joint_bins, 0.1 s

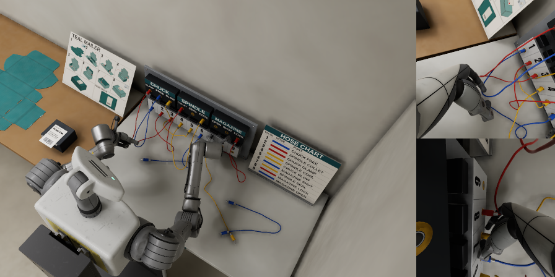R joints 33 0 -15 83 13 -80 148, 755 -52 72, 61 69 -40, -5 -47 -88, 15, tips 16 29 122, 17 74 124, 7 47 80, -11 43 71. L joints 4 28 -19 138 22 -98 140, 514 220 130, 47 -69 -55, -18 -68 70, 12, tips 16 -31 122, 18 -71 123, 7 -47 80, -11 -44 71. Torso joints 775. Base. Camera -201 -482 1715, 49 23 -84, 53 -84 8

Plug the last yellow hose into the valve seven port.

123 129 129 138 128 122 127 34 128 129 128 128 127 128 128 128 128 128 128 128 128 128 128 128 128 128 128 29 128 128 128 128 128 128 128 128 128 128 128 128 128 128 128 128
